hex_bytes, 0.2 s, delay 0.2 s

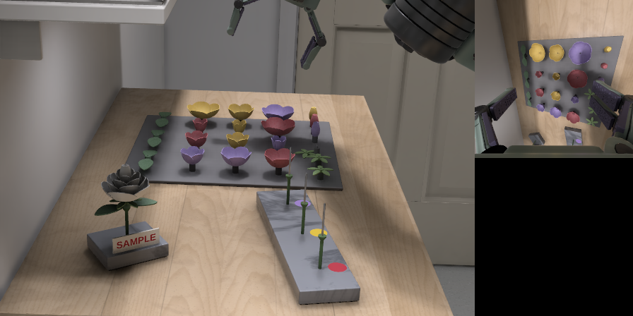R 57 317 1273, -37 93 1, 93 37 -4, 120. Base. Camera 1327, 1 37 93, 100 -3 0

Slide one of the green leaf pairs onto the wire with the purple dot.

80080080080080080000187478D7FF
